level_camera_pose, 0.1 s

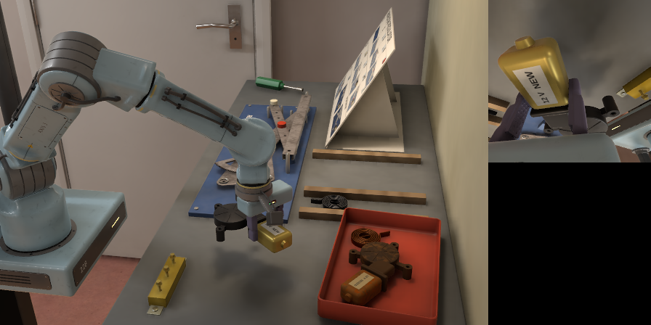R -3 648 965, 0 100 -1, -82 0 -57, 49. Base. Camera 727, -2 46 89, 100 4 0
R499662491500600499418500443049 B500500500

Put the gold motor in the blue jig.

R498658502500600499411500455039
